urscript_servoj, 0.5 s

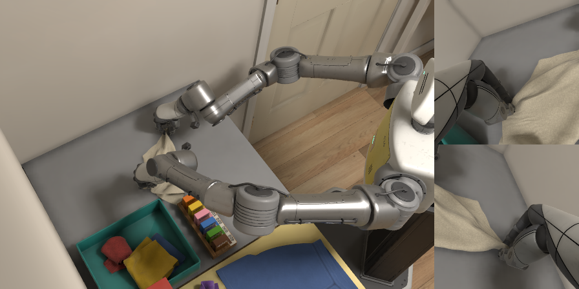R joints 68 20 -59 74 39 -73 54, 789 16 15, -2 0 -100, 98 18 -2, 0, tips 18 44 133, 18 60 133, 7 48 68, -11 47 60. L joints 98 49 -117 70 -93 35 -124, 779 223 16, -1 1 -100, -100 -6 1, 0, tips 18 -44 133, 19 -58 134, 7 -48 68, -11 -46 60. Torso joints 577. Base. Camera 452 919 1504, 9 -52 -85, -96 -26 6
servoj([1.1925, 0.3506, -1.0290, 1.2925, 0.6828, -1.2695, 0.9500]) # right
rq_move(255) # right
set_thumb([0.018, 0.044, 0.133]) # right
set_index([0.018, 0.060, 0.133]) # right
set_middle([0.007, 0.048, 0.068]) # right
set_ring([-0.011, 0.047, 0.060]) # right
servoj([1.7185, 0.8486, -2.0452, 1.2300, -1.6287, 0.6085, -2.1718]) # left
rq_move(255) # left
set_thumb([0.018, -0.044, 0.133]) # left
set_index([0.019, -0.058, 0.134]) # left
set_middle([0.007, -0.048, 0.068]) # left
set_ring([-0.011, -0.046, 0.060]) # left
set_torso([0.577])
set_base([0.000, 0.000, 0.0000])

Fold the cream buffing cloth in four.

servoj([1.2067, 0.3555, -1.0166, 1.3046, 0.6953, -1.2923, 0.9461]) # right
set_thumb([0.019, 0.058, 0.128]) # right
set_index([0.020, 0.047, 0.128]) # right
set_ring([-0.011, 0.046, 0.061]) # right
servoj([1.7363, 0.8631, -2.0383, 1.2429, -1.6158, 0.6257, -2.1862]) # left
set_thumb([0.019, -0.059, 0.127]) # left
set_index([0.021, -0.042, 0.127]) # left
set_ring([-0.011, -0.045, 0.061]) # left
set_base([0.000, 0.000, 0.0003])
